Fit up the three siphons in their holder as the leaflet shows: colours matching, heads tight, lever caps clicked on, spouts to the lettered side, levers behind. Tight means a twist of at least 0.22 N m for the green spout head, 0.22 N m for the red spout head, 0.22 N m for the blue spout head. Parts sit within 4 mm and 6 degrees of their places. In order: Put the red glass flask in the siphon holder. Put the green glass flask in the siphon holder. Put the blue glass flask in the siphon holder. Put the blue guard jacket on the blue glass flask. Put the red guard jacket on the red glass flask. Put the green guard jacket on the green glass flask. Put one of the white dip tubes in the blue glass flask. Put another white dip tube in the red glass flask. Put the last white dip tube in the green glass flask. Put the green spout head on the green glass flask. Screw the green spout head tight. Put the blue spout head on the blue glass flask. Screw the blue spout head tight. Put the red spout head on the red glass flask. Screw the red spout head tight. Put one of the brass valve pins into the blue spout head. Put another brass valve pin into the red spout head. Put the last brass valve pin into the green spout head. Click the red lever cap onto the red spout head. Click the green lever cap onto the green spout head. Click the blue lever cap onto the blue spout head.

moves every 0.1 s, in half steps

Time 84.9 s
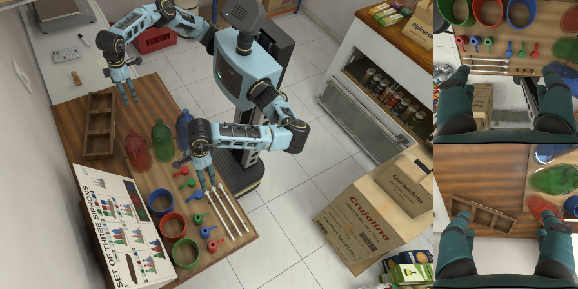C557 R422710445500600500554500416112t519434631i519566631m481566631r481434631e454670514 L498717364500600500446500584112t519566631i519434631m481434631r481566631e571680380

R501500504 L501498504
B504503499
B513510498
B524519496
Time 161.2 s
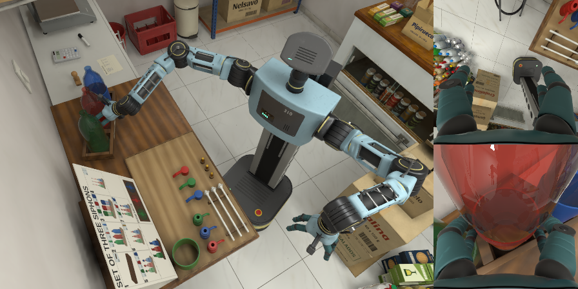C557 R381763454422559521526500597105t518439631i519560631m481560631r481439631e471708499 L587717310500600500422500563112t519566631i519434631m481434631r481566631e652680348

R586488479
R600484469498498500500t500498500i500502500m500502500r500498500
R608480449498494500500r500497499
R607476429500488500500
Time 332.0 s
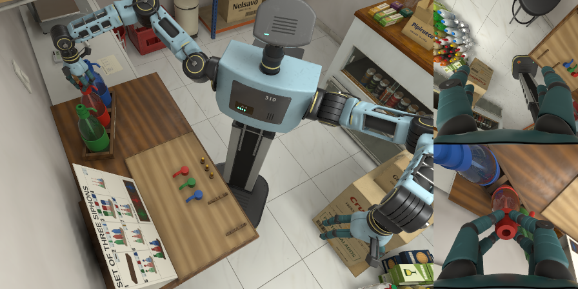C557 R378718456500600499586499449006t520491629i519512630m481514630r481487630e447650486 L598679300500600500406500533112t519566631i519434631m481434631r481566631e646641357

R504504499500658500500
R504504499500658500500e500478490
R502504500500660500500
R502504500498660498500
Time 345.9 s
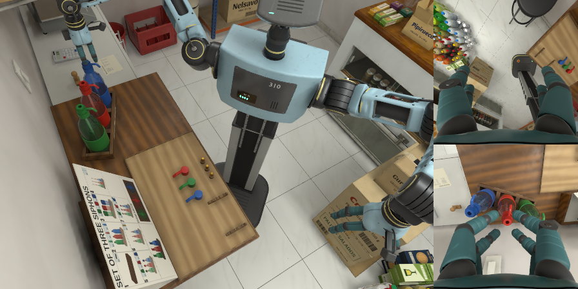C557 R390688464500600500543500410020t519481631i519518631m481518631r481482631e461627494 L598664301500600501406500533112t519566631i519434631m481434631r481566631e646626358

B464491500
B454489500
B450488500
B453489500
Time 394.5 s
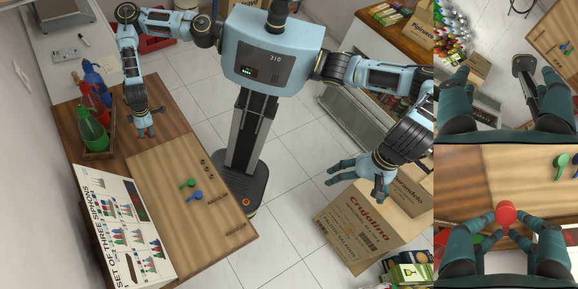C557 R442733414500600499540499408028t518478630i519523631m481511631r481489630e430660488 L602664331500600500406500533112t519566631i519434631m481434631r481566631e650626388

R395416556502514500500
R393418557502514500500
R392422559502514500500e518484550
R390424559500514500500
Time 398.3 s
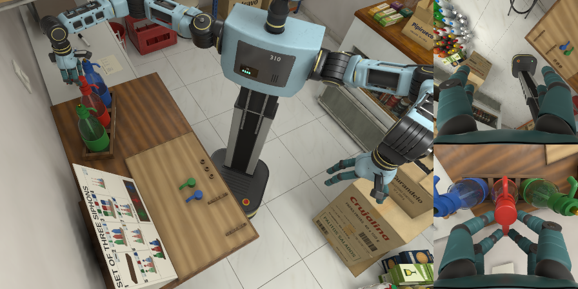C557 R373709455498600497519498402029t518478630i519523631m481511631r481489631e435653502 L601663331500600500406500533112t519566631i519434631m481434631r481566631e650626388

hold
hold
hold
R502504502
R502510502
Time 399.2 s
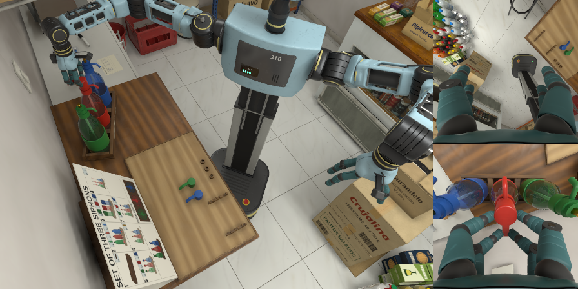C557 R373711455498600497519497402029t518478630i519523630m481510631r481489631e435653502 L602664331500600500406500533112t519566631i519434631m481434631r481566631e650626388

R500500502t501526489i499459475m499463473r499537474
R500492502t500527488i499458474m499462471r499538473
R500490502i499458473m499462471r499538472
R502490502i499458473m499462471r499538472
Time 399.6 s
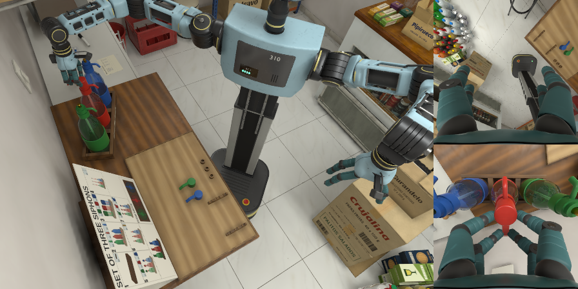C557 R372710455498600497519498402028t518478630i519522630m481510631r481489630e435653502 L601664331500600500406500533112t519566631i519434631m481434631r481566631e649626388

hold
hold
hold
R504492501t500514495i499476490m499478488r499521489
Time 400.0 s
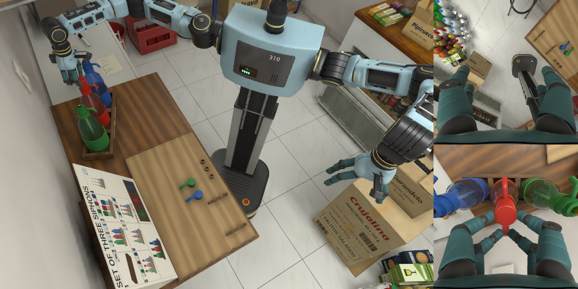C557 R372710454498600497519498402029t518478630i519523630m481511631r481489631e435653502 L601663331500600500406500533112t519566631i519434631m481434631r481566631e650626388

R504494501t501500500i500499500m500501500r500501500
Rt500498500i500502500m500502500r500498500
R504496501t500496500i500504500m500504500r500496500
R504496501t500492500i500507499m500513499r500486499
R506490499t500497501i500502500m500511500r500489500
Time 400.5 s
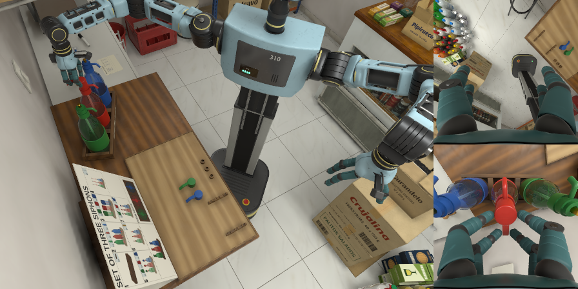C557 R373710454498600497519497402039t518472630i519527631m481516631r481483631e435653502 L601663331500600500406500533112t519566631i519434631m481434631r481566631e650626388

R511470494502500500500t500496501i500504500m500514500r500487500
R524450486504500501500t500500501i500501500e500502502
R556448467504498501500e503504510
R585460449504496499500
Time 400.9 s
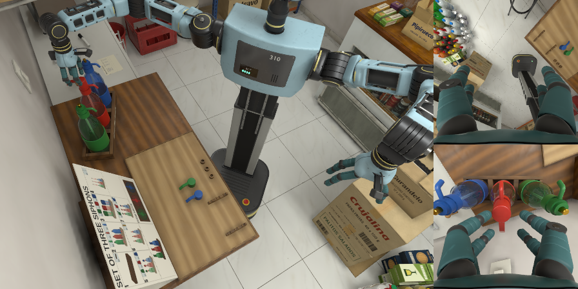C557 R376704452497600498519499402044t518470631i519530631m481529631r481471631e436653503 L601663331500600500406500533112t519566631i519434631m481434631r481566631e650626388

R608484435502494500500i500500501m500501500
R619504429502494498500
R620524427500494498500
R620536427500492498500
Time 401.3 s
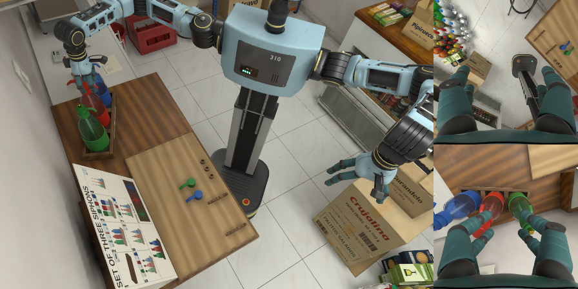C557 R393703441497600500522501402044t518470631i519530631m481530631r481470631e437652505 L601663331500600500406500533112t519566631i519434631m481434631r481566631e650626388

R619546428499490496500
R617552430499490496500
R615556430499490496500
R615558430499488496500
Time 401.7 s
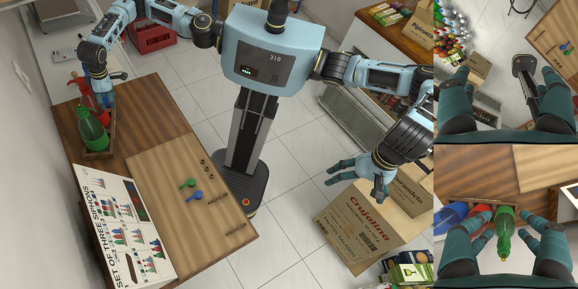C557 R411711429497600500527501404044t518470631i519530631m481530631r481470631e436653502 L601663331500600500406500533112t519566631i519434631m481434631r481566631e650626388

R615562432499488496500
R613564432498486498500
R611568433498486498500
R610570435500486498500
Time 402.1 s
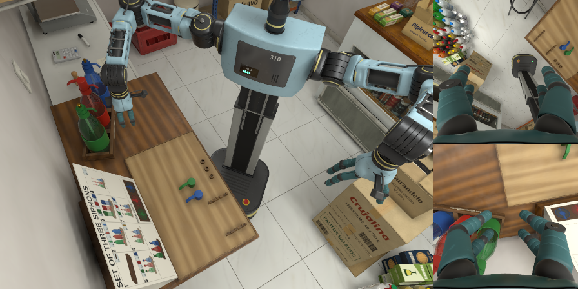C557 R429721417498600500534501406044t518470631i519530631m481530631r481470631e432656494 L601664331500600500406500533112t519566631i519434631m481434631r481566631e650626388

R610570435500486498500
R608572435500486498500
R606574436498486498500
R606576438498488498500e498550405
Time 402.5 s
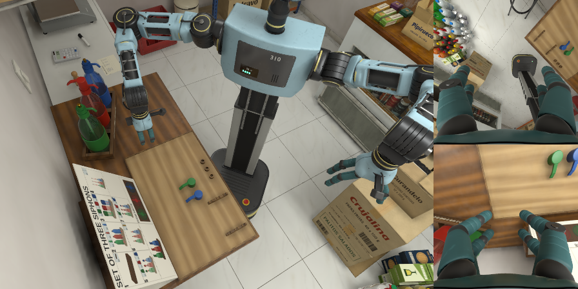C557 R446733406498600501541501409044t518470631i519530631m481530631r481470631e429664479 L601664331500600500406500533112t519566631i519434631m481434631r481566631e650626388

R604578438498488498500
R602578438498490498500
R602580438498490498500
R600582440500492498500
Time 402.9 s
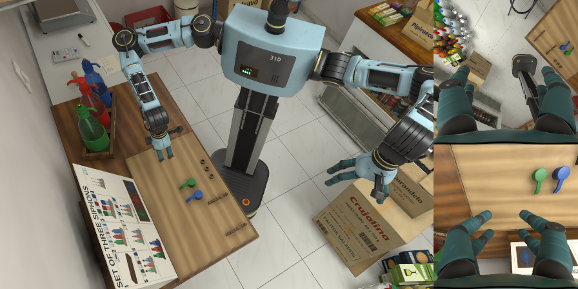C557 R463746396499600500546501411044t518470631i519530631m481530631r481470631e431673463 L602664331500600500406500533112t519566631i519434631m481434631r481566631e650626388

R599584443500492498500
R595584443498494498500
R585580449498494500500
R572572457e550544432
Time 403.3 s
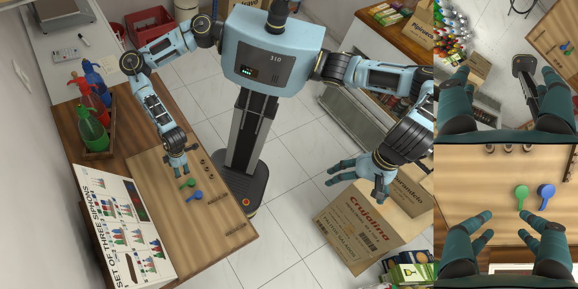C557 R478760386500600501550501413044t518470631i519530631m481530631r481470631e438683448 L602664331500600500406500533112t519566631i519434631m481434631r481566631e650626388

R556556467498496500500e543532447
R541542476
R523524489
R510512497
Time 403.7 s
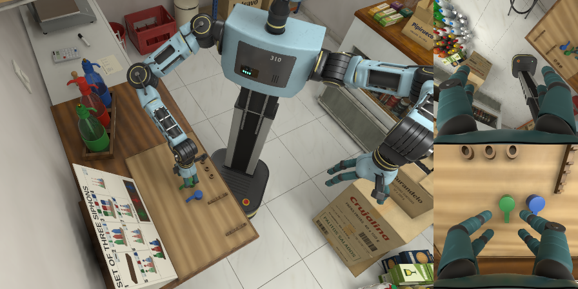C557 R486768381500600501551501414044t518470631i519530631m481530631r481470631e444688440 L602664331500600500406500533112t519566631i519434631m481434631r481566631e650626388

R502504500
hold
hold
hold
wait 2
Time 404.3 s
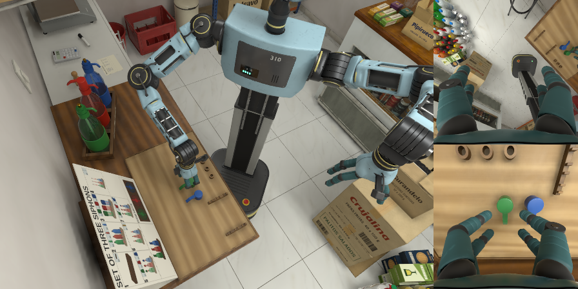C557 R487769381500600500551500414044t518470631i519530631m481530631r481470631e445688440 L602664331500600500406500533112t519566631i519434631m481434631r481566631e650626388

R497500505
hold
hold
hold
hold
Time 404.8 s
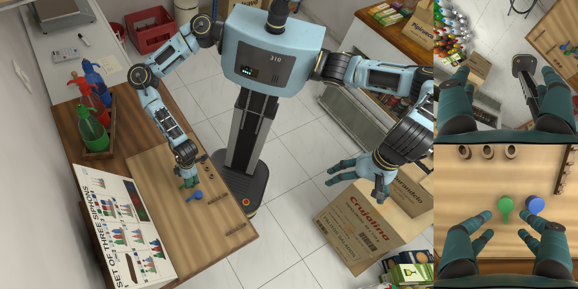C557 R486769381500600500551500414044t518470631i519530631m481530631r481470631e445688440 L602664331500600500406500533112t519566631i519434631m481434631r481566631e650626388

R500526502
R500550502
R500564502
R500560502t500506500i500494500m500495500r500505500
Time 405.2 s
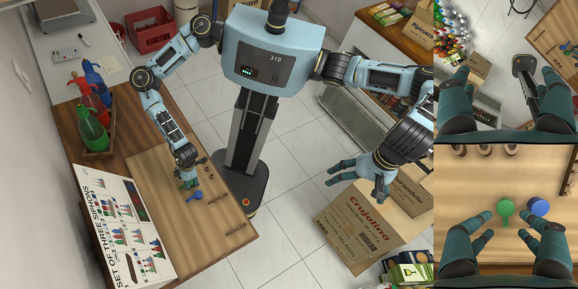C557 R486775381500600500551501414044t518470631i519530631m481530631r481470631e447691440 L602664331500600500406500533112t519566631i519434631m481434631r481566631e650626388

R499544504
R501524504t500506500i500494500m500495500r500505500
Rt500506500i500494500m500495500r500505500
Rt500501499i500499499m500495500r500505500
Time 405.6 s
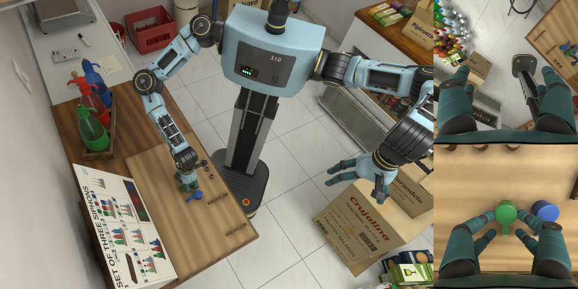C557 R486780381500600500551500414033t518476632i519525632m481525631r481476631e448693439 L602664331500600500406500533112t519566631i519434631m481434631r481566631e650626388

Rm500495500r500505500
Ri500499499m500495500r500505500
Ri500499500m500495500r500505500
Rt500499500m500495500r500505500
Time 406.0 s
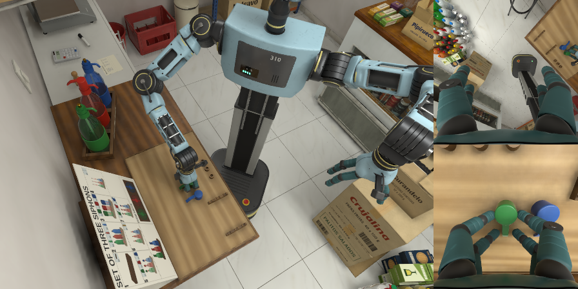C557 R486781381500600500551500414034t518476631i519526631m481519631r481482631e448693439 L602664331500600500406500533112t519566631i519434631m481434631r481566631e650626388

Rm500495500r500505500
R498500502m500495500r500505500
Rm500495500r500505500
Rm500495500r500505500
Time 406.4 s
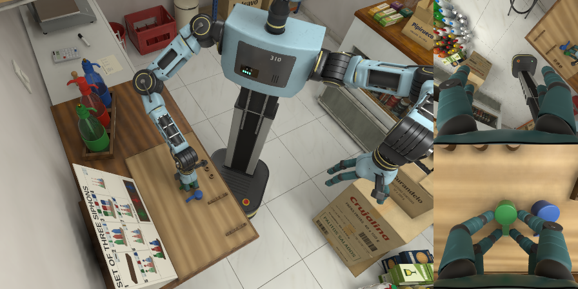C557 R486781381500600500551500414035t518475631i519526631m481513631r481487631e448693439 L602664331500600500406500533112t519566631i519434631m481434631r481566631e650626388

Ri500498499m500499499r500501499
Rt500512497i500481494m500483492r500517492
Rt500523491i500465484m500468480r500532480
Rt500529486i500458475m500461470r500540470
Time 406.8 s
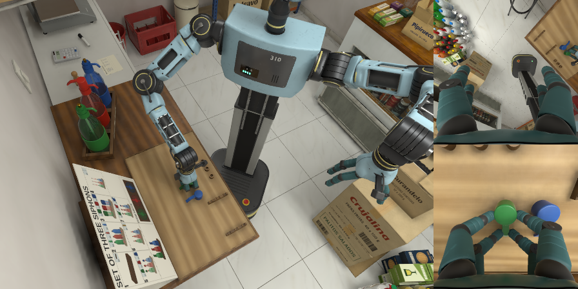C557 R486781381500600500551500414029t518477630i519523631m481511630r481489630e448693439 L602664331500600500406500533112t519566631i519434631m481434631r481566631e650626388

Rt500526488i500461478m500464474r500536474
Rt500518493i500469485m500471482r500528482
Rr500528483
hold
Ri500469486
hold
R495488505
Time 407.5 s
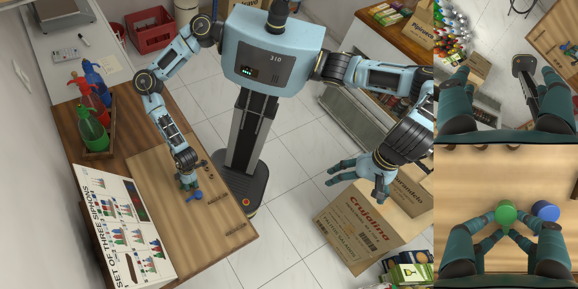C557 R486781381500600500551500414029t518478629i519523631m481511630r481490630e448693439 L602664331500600500406500533112t519566631i519434631m481434631r481566631e650626388

R485472508
R462450516500502500500
R433432526500504500500
R410420534500506500500t501521492i500465482m500467478r500531479
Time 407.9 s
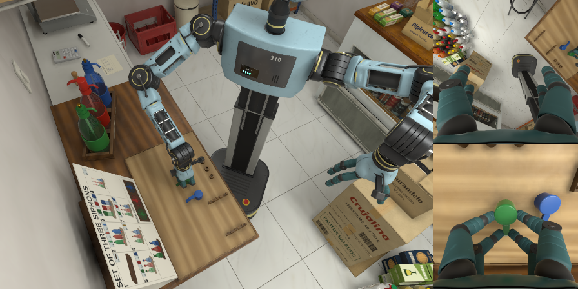C557 R481774383500600500551500414029t518478629i519523631m481511630r481490630e444690443 L602664331500600501406500533112t519566631i519434631m481434631r481566631e650626388

R399410540500506500500t501524490i500461479m500464475r500535476e439436568
R393406540500508500500t501526488i500458475m500461471r500538472e444432571
R393404542502508500500
R393404542502510500500
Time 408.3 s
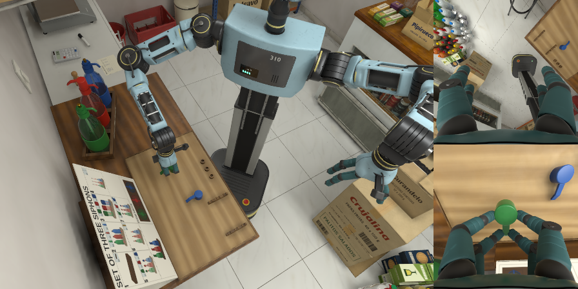C557 R464759389500600499547499412028t519478629i519522631m481511630r481490630e434679455 L602664331500600500406500533112t519566631i519434631m481434631r481566631e650626388

R395402540502510500500m500462471
R393402540502512500500
R393404540502514500500
R393404542500514500500
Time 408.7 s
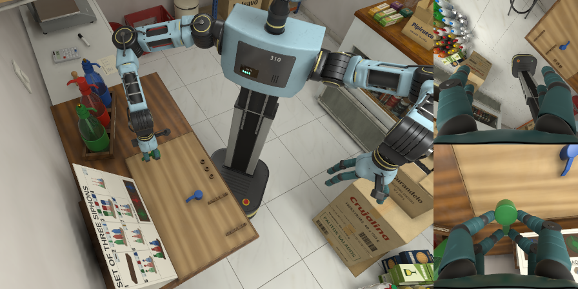C557 R447744395500600500542500409028t519478629i519522631m481511630r481490630e430670468 L602664331500600500406500533112t519566631i519434631m481434631r481566631e650626388

R393404542500514500500
R391406543500516500500
R391408541502516500500
R389410543502516500500
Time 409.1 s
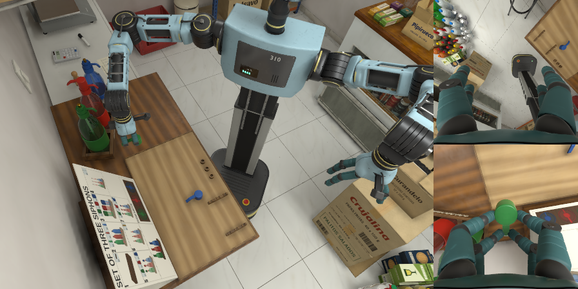C557 R430729402500600499534499406028t519478629i519522631m481511630r481490630e429663478 L601663331500600500406500533112t519566631i519434631m481434631r481566631e650626388

R387410543502514502500
R385414544500514502500
R385416544500514502500
R384422546500512500500
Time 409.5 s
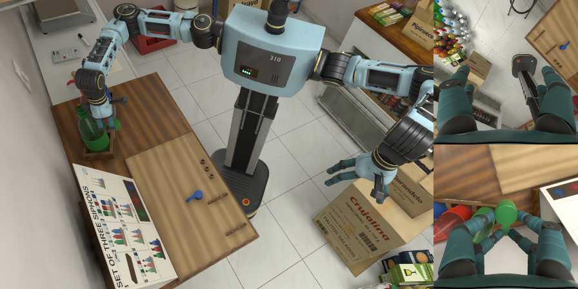C557 R411715408500600499526499403028t519478629i519522631m481511630r481490630e429660483 L601664331500600500406500533112t519566631i519434631m481434631r481566631e650626388

R380426546500510500500
R376434547500510502500
R374442547502510502500
R378458547
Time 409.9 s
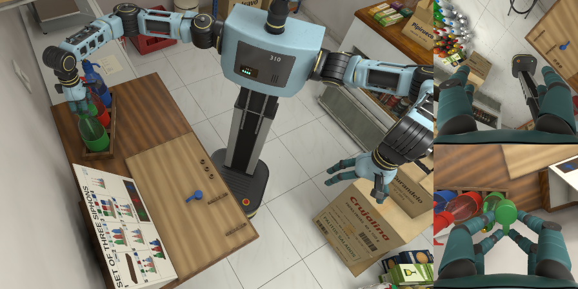C557 R391703416501600499521499402028t519478629i519522631m481511630r481490630e429659482 L601663331500600500406500533112t519566631i519434631m481434631r481566631e650626388

R387476543500506502500e495496454
R407492538e495496454
R430500529501504504500e496496460
R455504521e497500468
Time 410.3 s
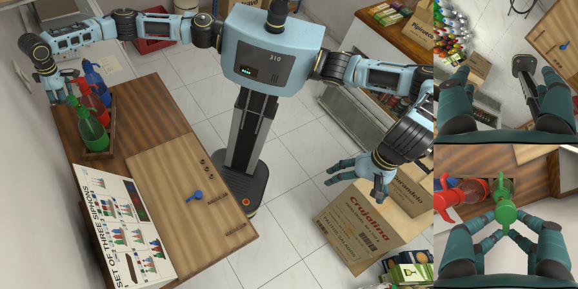C557 R374701422502600499518499402028t519478629i519522631m481511630r481490630e429658475 L601663331500600500406500533112t519566631i519434631m481434631r481566631e650626388

R475504512e497500480
hold
Rt500520493i500464481m500467478r500532479
R502498502t500517494i500468484m500471482r500528483
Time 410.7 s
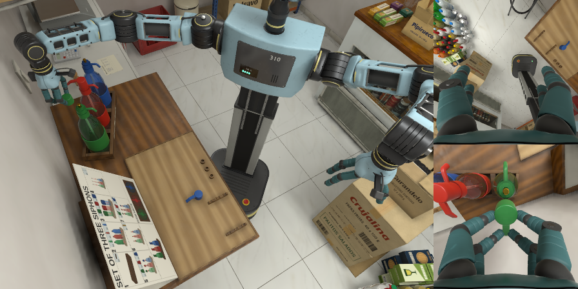C557 R371701423500600500517500402028t519478629i519523631m481511630r481490630e428658472 L601663331500600500406500533112t519566631i519434631m481434631r481566631e650626388

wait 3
R504498501
hold
hold
R504498501
hold
hold
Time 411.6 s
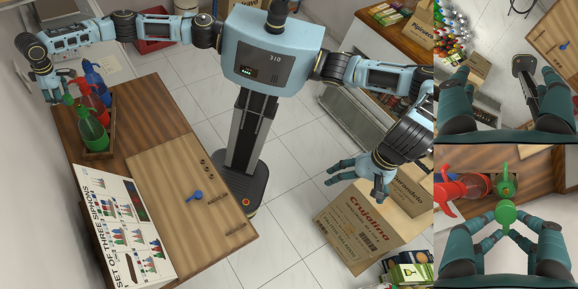C557 R371701423500600500517500401029t519478629i519523631m481511630r481489630e428658473 L601663331500600500406500533112t519566631i519434631m481434631r481566631e650626388

R523502507498500502500
R542510510497500507500
R548524511
R542534510497500505500t500521493i500464481m500468479r500531480
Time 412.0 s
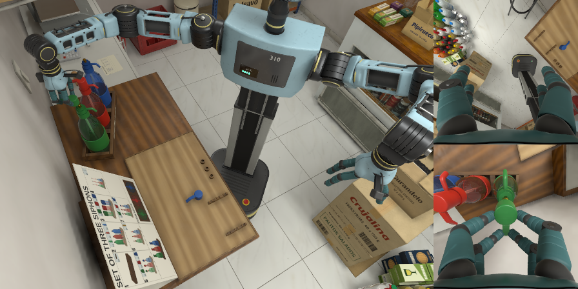C557 R376704424497600499517499401029t519478629i519523631m481511630r481489630e429658480 L601663331500600500406500533112t519566631i519434631m481434631r481566631e650626388

R527538506t500523491i500461478m500464475r500535476
R514534502t500526489i500458474m500462471r500537472
R504522501
R502512502t500521492i500464480m500467478r500531479
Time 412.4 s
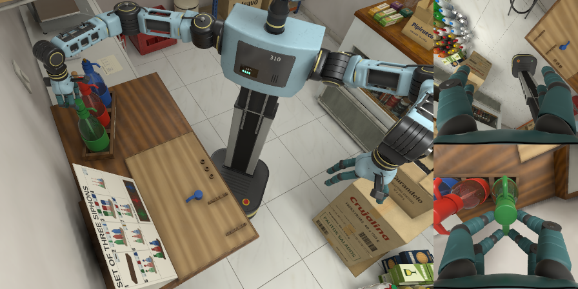C557 R378709424496600498517499401028t518478630i519522630m481511630r481490630e429658484 L601664331500600500406500533112t519566631i519434631m481434631r481566631e650626388

Rt500518494i501469484m501471482r501527483
hold
hold
hold
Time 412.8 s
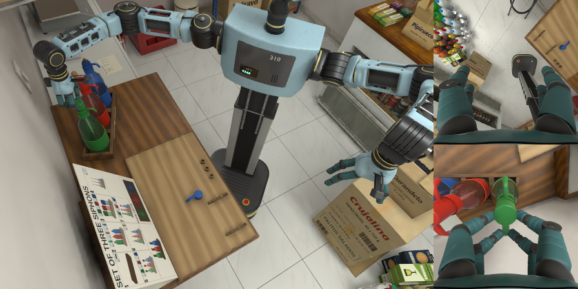C557 R378709424496600498517498402028t518477630i519522630m481511630r481489630e430658484 L601663331500600500406500533112t519566631i519434631m481434631r481566631e650626388

R502504500
R502510500
R502514502
R502514502
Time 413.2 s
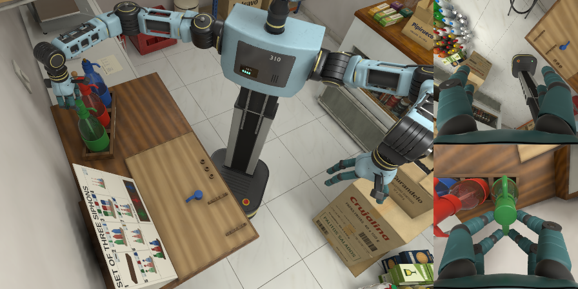C557 R378710424496600498517498401028t518477630i519522630m481511630r481489630e429659484 L601663331500600500406500533112t519566631i519434631m481434631r481566631e650626388

R503514504t501521492i500465482m500468479r500531480
R502512502t501524490i500462478m500465475r500535476
R502502502t500527489i500459475m500462471r500537473
R502492502
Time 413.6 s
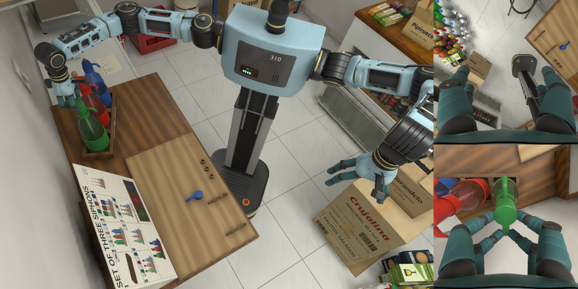C557 R378711424496600498517499402028t518478630i519522630m481511630r481490630e429659484 L602664331500600500406500533112t519566631i519434631m481434631r481566631e650626388

R502490502r500537472
hold
Rt501523490i500462478m500465475r500534476
Rt501526488i500459474m500462471r500537472
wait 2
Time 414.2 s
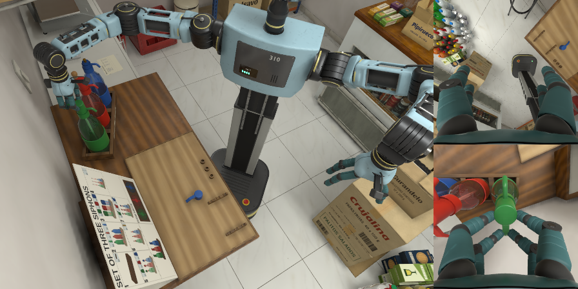C557 R378711424497600498517499401028t518478630i519522630m481511630r481489630e430659484 L601663331500600500406500533112t519566631i519434631m481434631r481566631e650626388

Rt500514496i500477491m500478489r500521489
R504494501t499500500i500499500m500501500r500499500
Rt500498500i500502500m500502500r500498500
Rt500496500i500504500m500504500r500496500
Rt501493500i500507500m500513500r500487500
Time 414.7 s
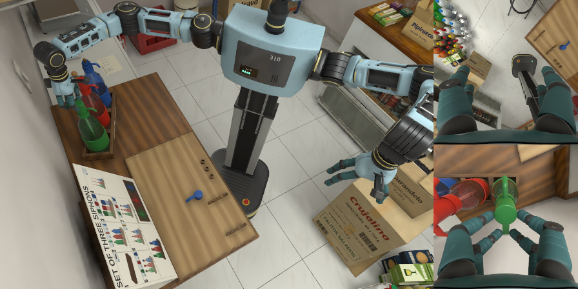C557 R378710424496600498517498401036t518474630i519526631m481515631r481486631e430659484 L601663331500600500406500533112t519566631i519434631m481434631r481566631e650626388

R504490501t500497500i500502500m500511500r500489500
R514470496502498500500t500495501i500504500m500513500r500487500
R529448490t500499501i500501500
R563448472502498500500
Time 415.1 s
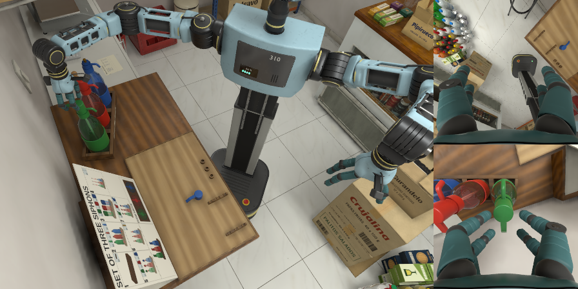C557 R380705423496600498518499402044t518469631i519529631m481528631r481472631e429658484 L601663331500600500406500533112t519566631i519434631m481434631r481566631e650626388

R597462457502496500500r500497500
R621488445502494500500
R630510440502492500500
R632530440500492498500
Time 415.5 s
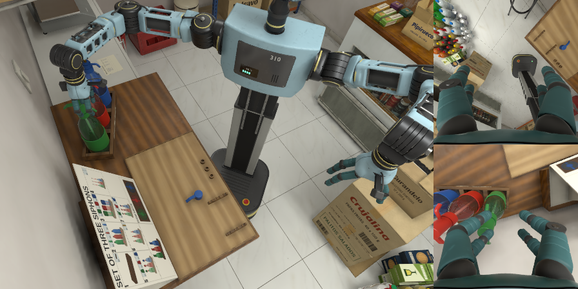C557 R396703415495600499521500402043t518470631i519529631m481530631r481470631e430658485 L601663331500600500406500533112t519566631i519434631m481434631r481566631e650626388

R632544440499492496500
R631554442499490496500
R629558442499488496500
R627562442499486496500e493514453
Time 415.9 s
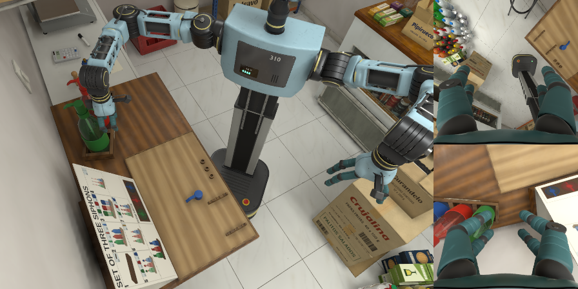C557 R419712404496600499527500404043t518470631i519529631m481530631r481470631e429660482 L601663331500600500406500533112t519566631i519434631m481434631r481566631e650626388

R627566442499486496500e497520442
R625568443499486496500
R623572445499484496500
R621574447499484496500
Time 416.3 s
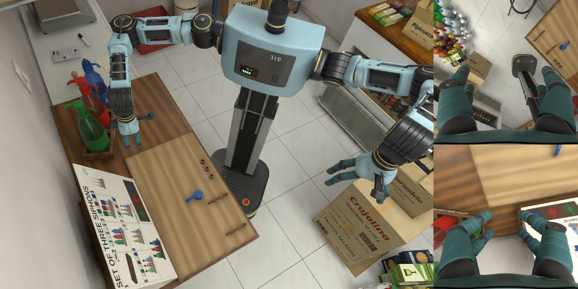C557 R436721395497600500533500406043t518470631i519529631m481530631r481470631e429663472 L602664331500600500406500533112t519566631i519434631m481434631r481566631e650626388

R620576448500484498500
R618578448500484498500
R616580448500486498500
R614582448500486498500e531544410
